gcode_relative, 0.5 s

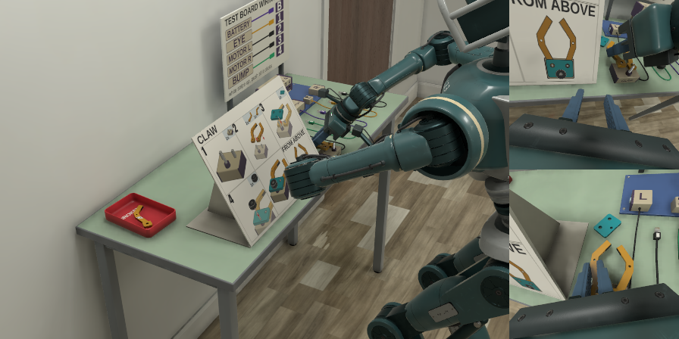R 544 -6 47, 55 35 -75, 54 -84 0, 12. L 412 40 36, 82 -8 -57, -10 -99 -1, 38. Base. Camera -501 1431 999, 57 -65 -50, -76 -65 -3

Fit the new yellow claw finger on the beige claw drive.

T1 G91 G1 X0.0 Y0.1 Z-8.1 A0.0 B0.0 C0.0 S0.0
